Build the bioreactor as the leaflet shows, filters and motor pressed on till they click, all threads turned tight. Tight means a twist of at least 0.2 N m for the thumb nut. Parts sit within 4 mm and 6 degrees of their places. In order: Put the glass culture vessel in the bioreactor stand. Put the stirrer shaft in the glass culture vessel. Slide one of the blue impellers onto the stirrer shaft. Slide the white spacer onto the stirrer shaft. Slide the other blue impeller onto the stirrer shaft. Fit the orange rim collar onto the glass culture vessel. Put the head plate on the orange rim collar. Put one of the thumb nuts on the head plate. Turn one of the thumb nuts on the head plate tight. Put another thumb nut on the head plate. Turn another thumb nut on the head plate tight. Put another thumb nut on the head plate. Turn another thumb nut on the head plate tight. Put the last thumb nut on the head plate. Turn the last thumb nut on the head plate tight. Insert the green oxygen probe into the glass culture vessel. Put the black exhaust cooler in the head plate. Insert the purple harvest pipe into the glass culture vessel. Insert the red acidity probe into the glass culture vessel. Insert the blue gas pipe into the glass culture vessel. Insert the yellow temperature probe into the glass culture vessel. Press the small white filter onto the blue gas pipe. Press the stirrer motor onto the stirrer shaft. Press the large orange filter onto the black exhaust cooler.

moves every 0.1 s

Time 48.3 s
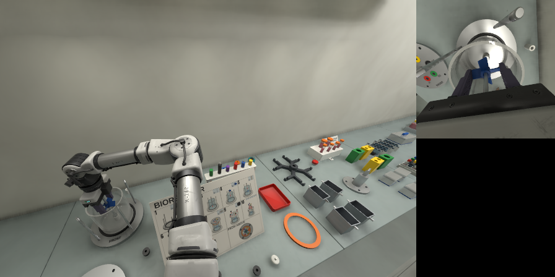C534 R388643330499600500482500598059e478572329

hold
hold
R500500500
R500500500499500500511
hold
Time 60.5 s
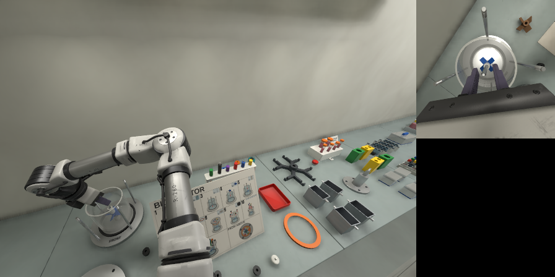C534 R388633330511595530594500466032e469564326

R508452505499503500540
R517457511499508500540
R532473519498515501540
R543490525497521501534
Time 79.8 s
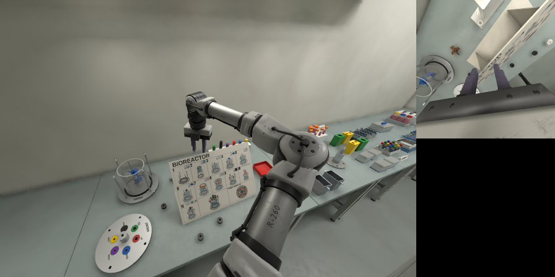C534 R488604373500600502597500474036e546554303

R565501498
R563502498
R560504498500499500500
R555509498
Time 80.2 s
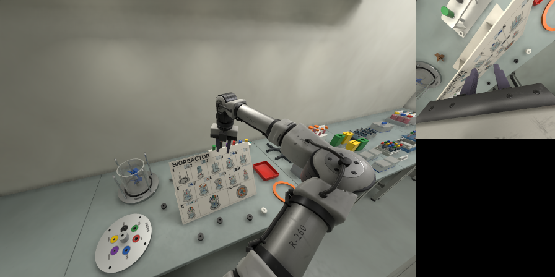C534 R516604372500600501597501476036e557557292

R552517499499499500500
R550526499499499499500
R550533499500499499500
R551536498500499500500
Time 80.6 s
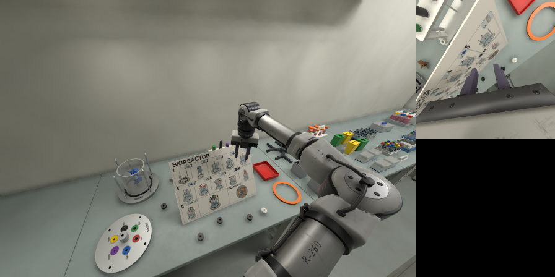C534 R538615371500600501597500477036e564563285

R552537498500499500500
R553538498500499500500
R553538499500499500500
R553538499500499500500
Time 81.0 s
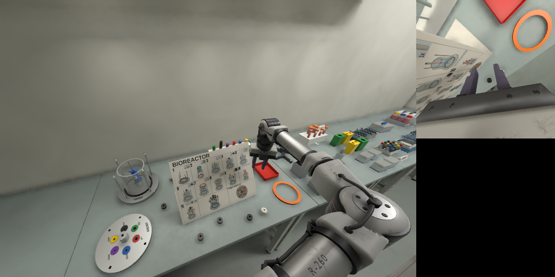C534 R561631370499600500598501479036e569573281

R553538498500499499500
R552537498500499499500
R548537499500499500500
R534537499500499500500
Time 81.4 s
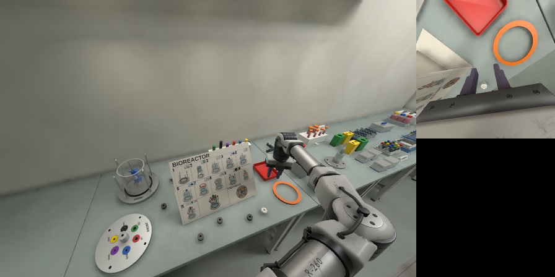C534 R583647369499600500598501480036e569582281

R518535500
R506527500
R501517501
R500509501
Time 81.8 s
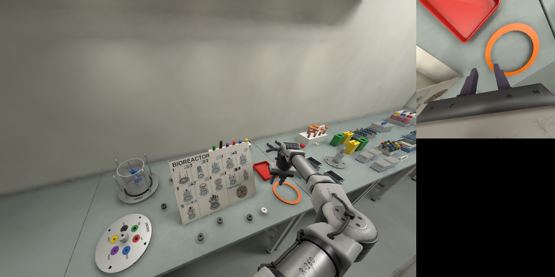C534 R588659369499600500598500481036e569589282

R500504500
R500502500
hold
hold
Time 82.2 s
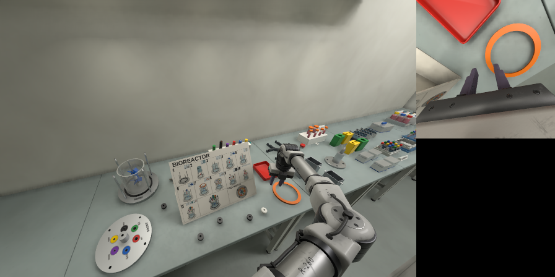C534 R588660369500600500598500480036e569589282

hold
R501504500
R503509499
R504516499
R505521499
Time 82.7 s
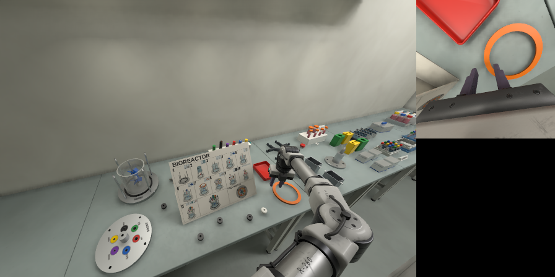C534 R589664369500600500598500480036e568591283

R504523500
R502522500
R500518500
R499512500
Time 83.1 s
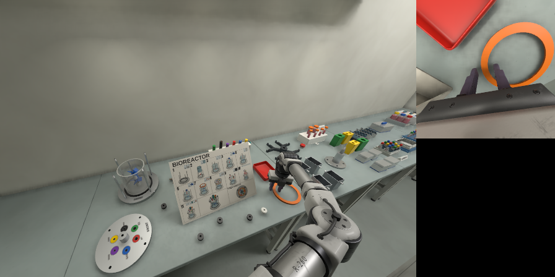C534 R591673369500600500598500480036e567596284

R500506500
hold
hold
R500501500500500500465
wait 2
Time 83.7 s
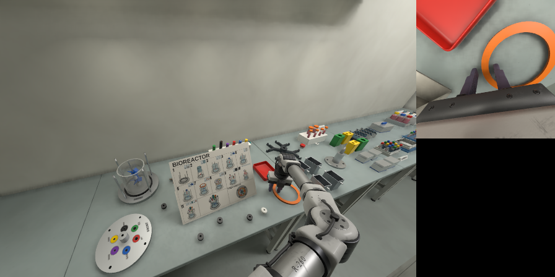C534 R590675369500600500598500480036e567597284

hold
hold
hold
hold
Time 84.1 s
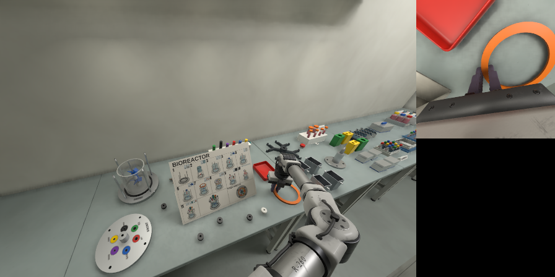C534 R591675369500600500598500480014e567597284

hold
hold
R500493500
R499483500
R493469500500499500500
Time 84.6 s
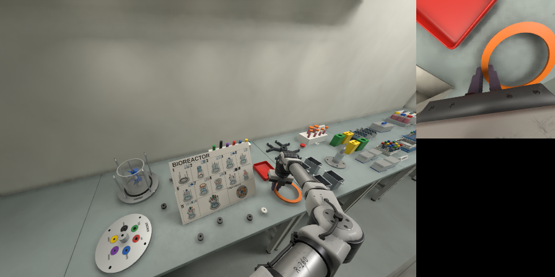C534 R590670369500600500598500481014e568595283

R484458500500498500500e506480492
R474450499500497500500
R466447499500495500500
R461447499499495500500
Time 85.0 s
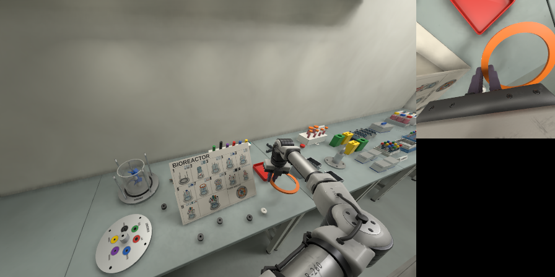C534 R578649369500600501599500486014e570586279

R460446500499495500500
R461447500500495500500
R461448499500495501500
R460451499500495501500
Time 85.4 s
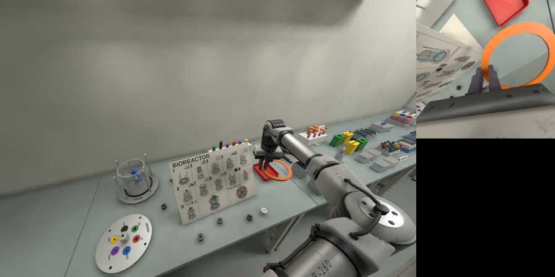C534 R561627368500600500600500494014e570573279

R458455500499495500500
R454457500499494500500
R450460499500494500500
R449467499500494500500
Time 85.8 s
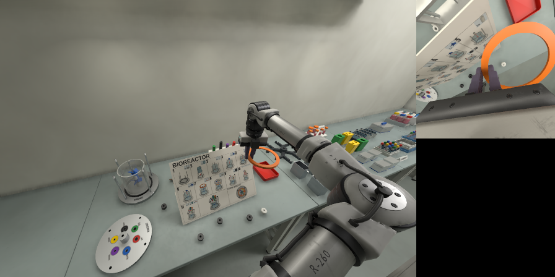C534 R540609368501600500600499502014e566563282

R448476499500493500500
R447487499500493501500
R445495499500493501500
R440499499500492500500
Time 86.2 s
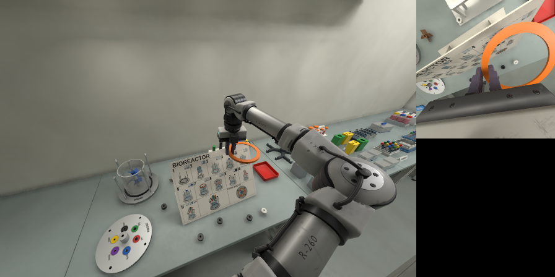C534 R517604368500600500599500513014e560558288

R435500499500492500500
R433500499500492500500
R433500499500491500500
R434500499500491500500
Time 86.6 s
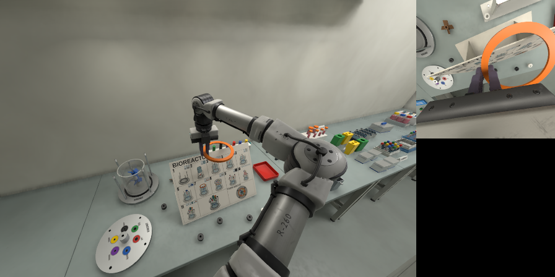C534 R488604367501600500597500526014e550556300

R434500499500492501500
R433499499500492501500
R433499499500492500500
R433500498500491500500
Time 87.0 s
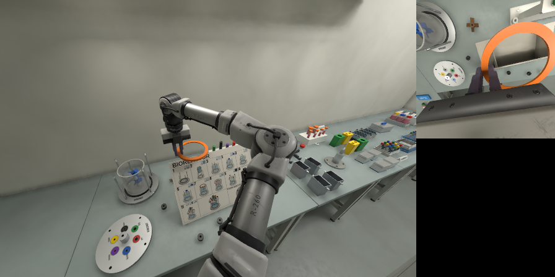C534 R459604367500600499593500537014e533555313

R433500498501491500500
R434500499501492500500
R434500499500492500500
R436501499500492500500
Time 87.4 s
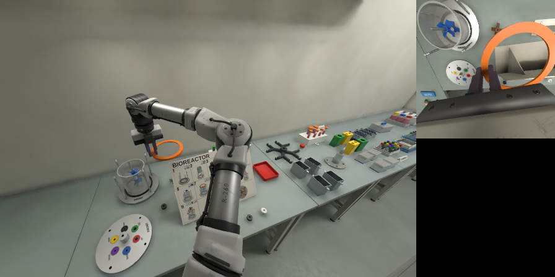C534 R430604366501600499587500549014e511555323

R438503499501492501500
R438506499501492501500
R436508499501492500500
R435509499500492500500
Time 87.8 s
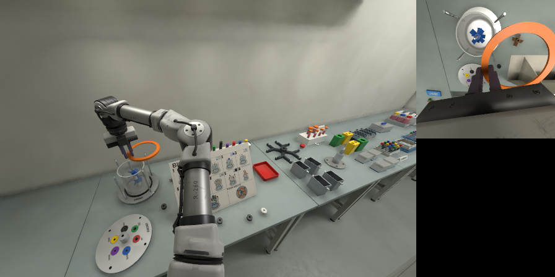C534 R402607366500600500581500559014e486558327

R438511499500492500500
R449519500501493500500
R462529500501495500500
R480537501
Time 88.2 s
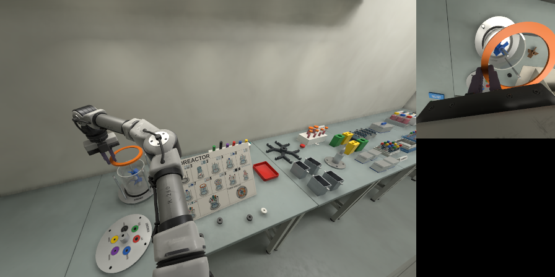C534 R382616365501600499575500566014e463565325

R493539500
R500531500
R501519500
R501509500
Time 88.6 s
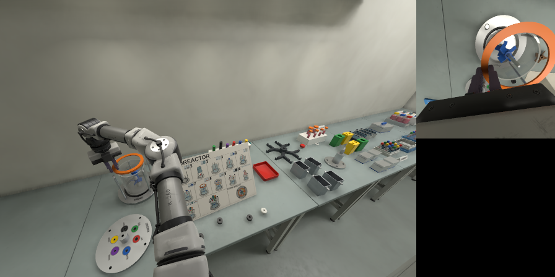C534 R382628366500600500575500566014e462571326

R501504501
R501502501
hold
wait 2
R500501500
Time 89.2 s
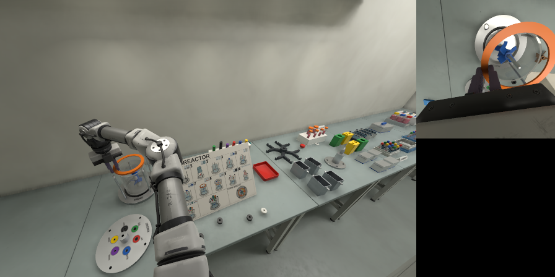C534 R382629366500600500575500566014e462572326

R500502500500499501500
R500504500
R501505501499500501500
R500505500
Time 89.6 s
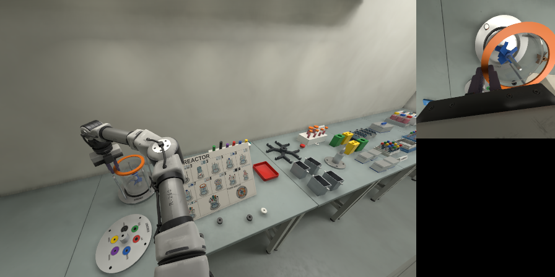C534 R382630366499600499575501566014e463572326

R500505500499500500500
R500505500499500500500
R500505500
R500505500
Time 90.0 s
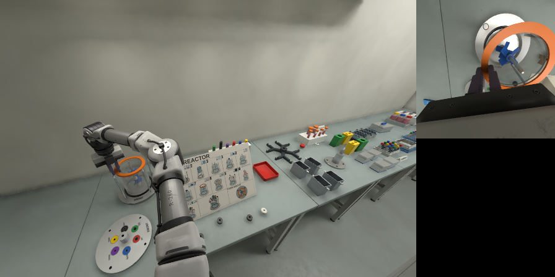C534 R382632366499600498575503566014e463574326

R501505500
R501505500
R500505500
R500505500
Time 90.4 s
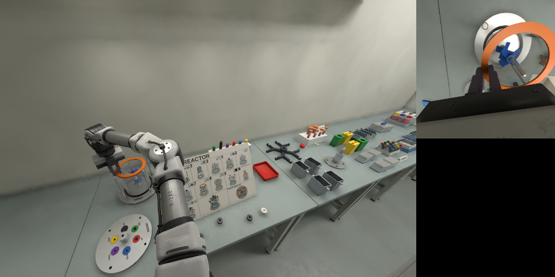C534 R382635366499600498575502566014e463575327

R500505500
R500504500
R500500500500500500500
hold
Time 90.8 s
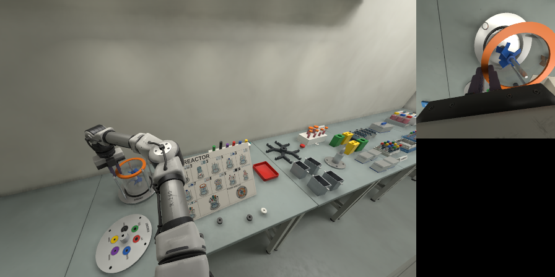C534 R382635366499600498575502566014e463575327

hold
hold
hold
hold
R500500500500500500514
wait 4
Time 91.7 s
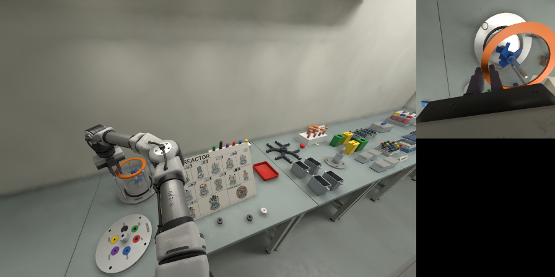C534 R382635366499600498575502566025e463575327

hold
hold
hold
R500493500
R500485499499500500526
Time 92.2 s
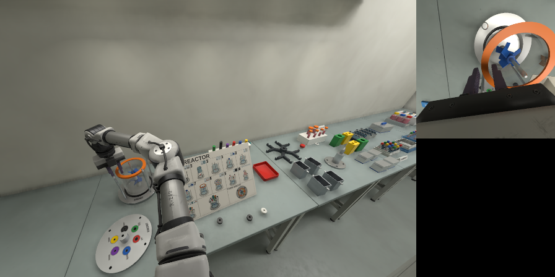C534 R382634366499600498575502566028e463575327

R503473493500497500500
R507467484500493500500
R513474471500488500500
R518488460500484500500
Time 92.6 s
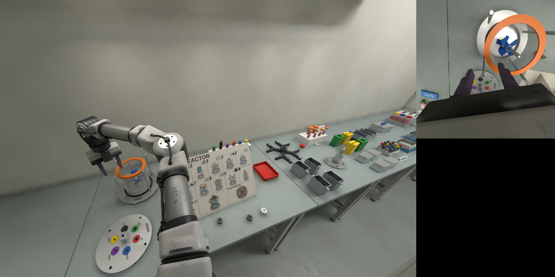C534 R385623359499600498568502573054e469568327

R520501456500482500500
R520511455500482500500
R521521453500482500500
R522528451500481500500
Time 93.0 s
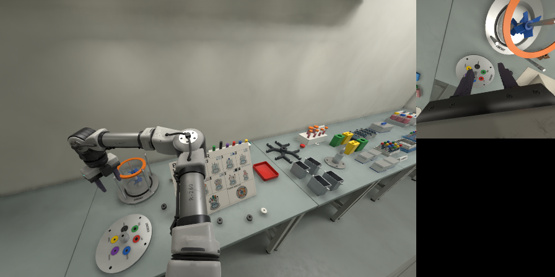C534 R394627340499600500546501589054e483566329

R522531449499480500500
R521531449499480500500
R521531451500481500500
R519531456500482500500
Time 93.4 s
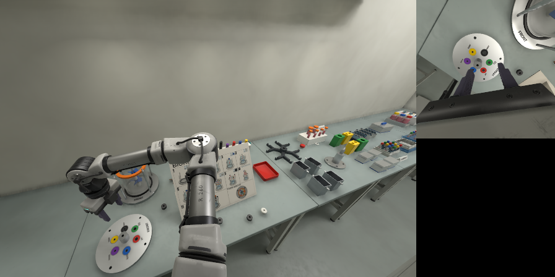C534 R403641318500600500519500598054e491571330

R513532470500488500500
R507533484499494500500
R503527493
R501517498500499500500
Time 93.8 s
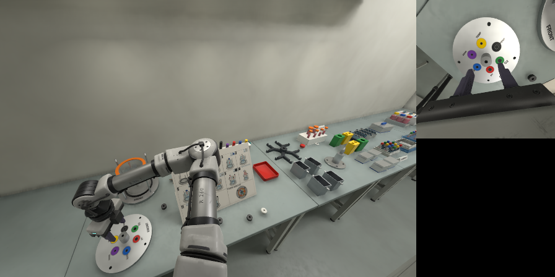C534 R406654310500600500506500600054e492577330

R500508500
R500504501
R499502501
hold
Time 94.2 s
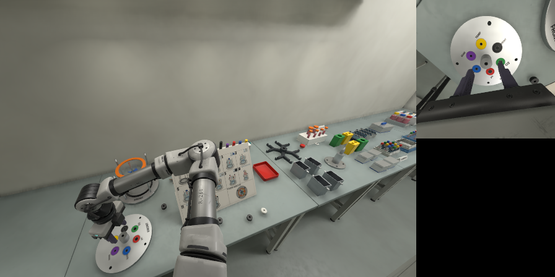C534 R406656310500600500506500600054e492578331

hold
hold
R500504500
R501510501
R501518502
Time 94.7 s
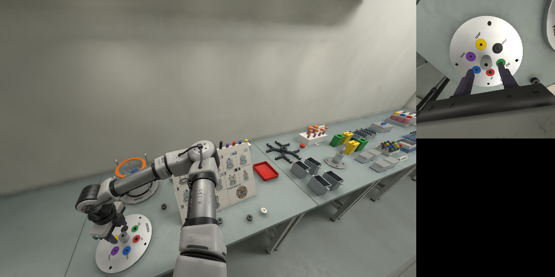C534 R406658310500600500506500600054e491579331

R501523502
R500525500
R500524500
R500519500
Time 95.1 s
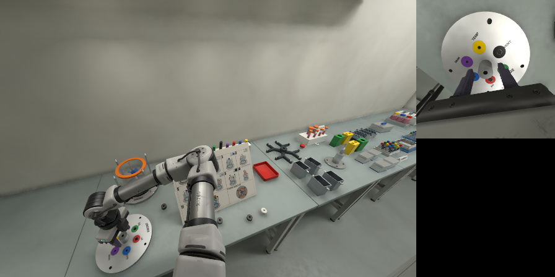C534 R407669310500600500506500600054e490584331

R500512500
R500506500
hold
hold
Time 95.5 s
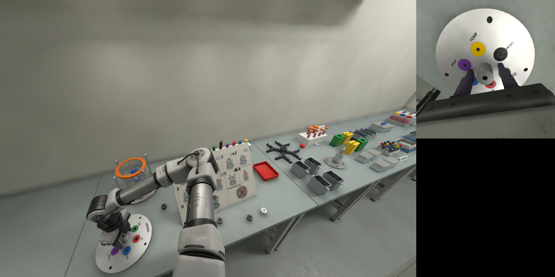C534 R407672311500600500506500600054e490586331

R500500500500500500460
R500500500500500500460
R500500500500500500460
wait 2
R500500500500500500460
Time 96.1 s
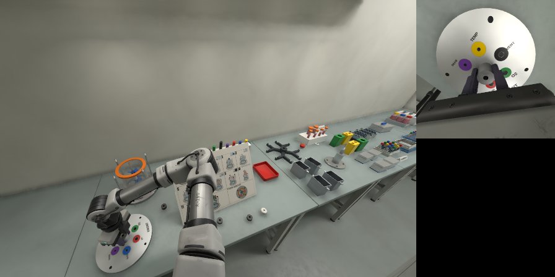C534 R407672310500600500506500600031e490586331

R500500501500500500469
hold
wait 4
R500493501
R500484501e504496501
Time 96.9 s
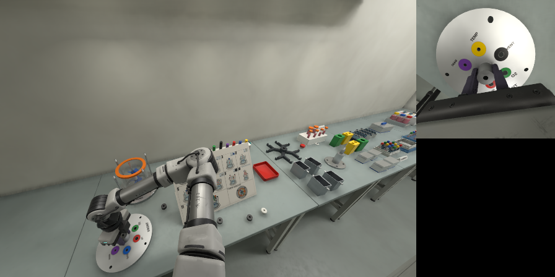C534 R407671311500600500506500600031e490586331

R499468503500503500500
R499452506500505500500
R498444510500507500500
R497444512500508500500
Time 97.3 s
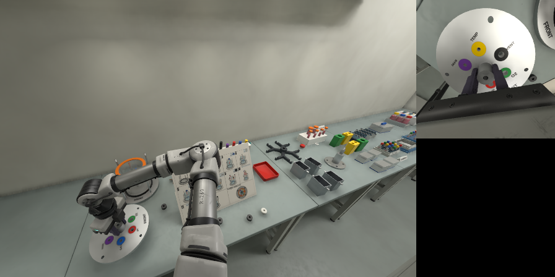C534 R406652313500600499514501599031e492578330

R497445512501509500500
R498445512501509500500
R498446512501508500500
R497449513500509500500
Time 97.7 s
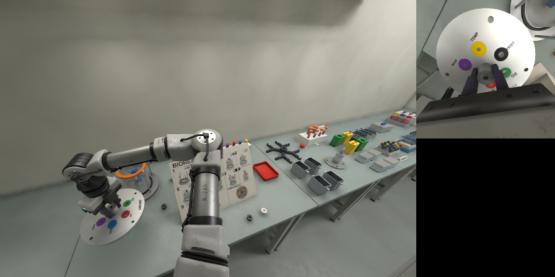C534 R405630318500600500527500596031e494567329

R497459516500511500500
R496469519501514500500
R496478522501516500500
R496482523501517501500
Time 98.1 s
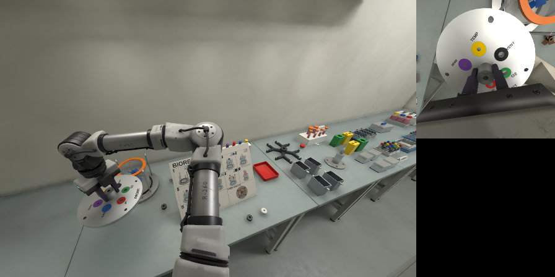C534 R404619327500600500547500588031e494560327

R496486523500518500500
R496487524500518500500
R496487524501518500500
R496487524501518500500
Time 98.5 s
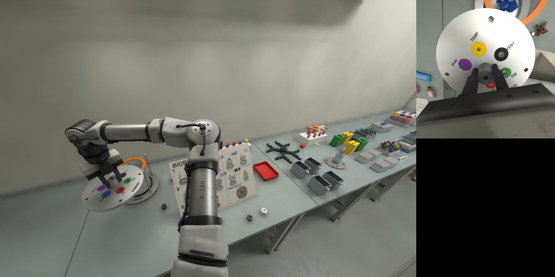C534 R402614337500600500570500572031e492557326

R496487523500517500500
R495487523500517500500
R496487523501518500500
R496487523501518500500
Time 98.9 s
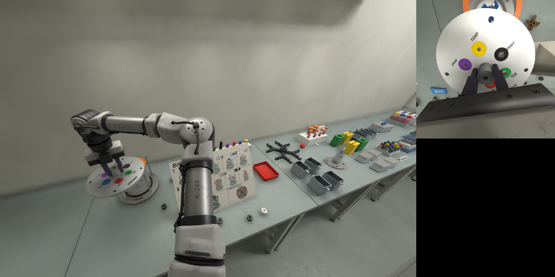C534 R400610347500600500586500550031e488556326

R496487523501517500500
R496487523500517500500
R496487523500518500500
R496486523501518500500
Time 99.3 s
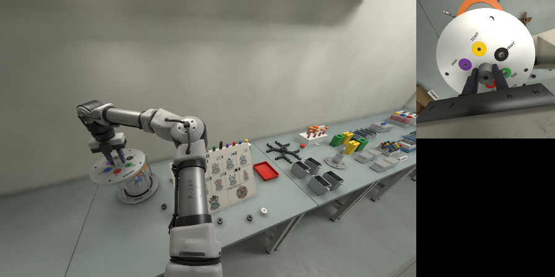C534 R398606358500600499597500526031e482555325

R496486523501517500500
R496488523501517500500
R496492523501517500500
R496496523501518500500
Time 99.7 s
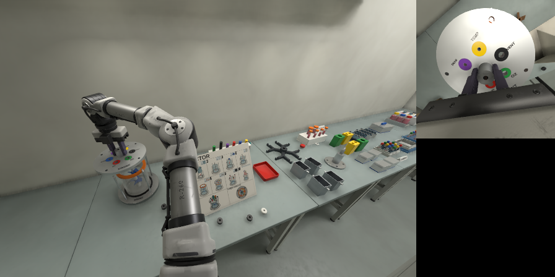C534 R396603368500600500600500500031e475555324

R496504523500518500500
R496511522500516500500
R497521516500512500500
R498525510501508500500
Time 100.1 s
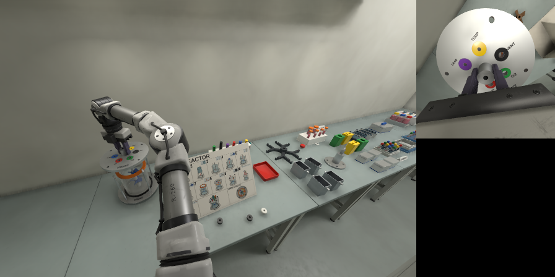C534 R395611376500600499597500478031e468560324

R499521504
R500512500500501500500
R501505498
R501500499
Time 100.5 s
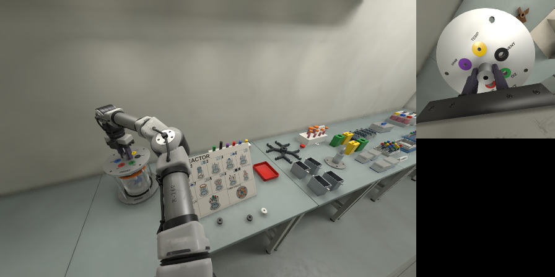C534 R395618377500600500597499476031e468564326

hold
hold
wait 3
R501495499
hold
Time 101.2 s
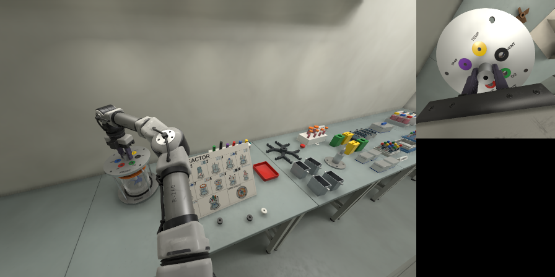C534 R395618377500600500597499476031e468564326

R501495499
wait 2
R500496499
R500498499500498500500
R500501499
R500502500500498501500
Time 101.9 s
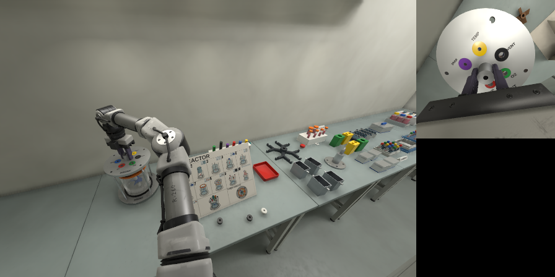C534 R395619377500600500597499477031e469564326

R500502500
R501501499
R501501498
R500501499
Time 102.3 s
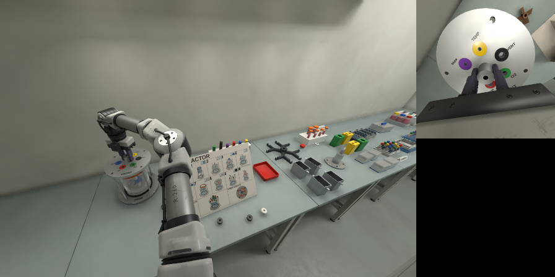C534 R395621377500600500598500478031e469565326

R500502500
R501502500
R501503500
R501504500
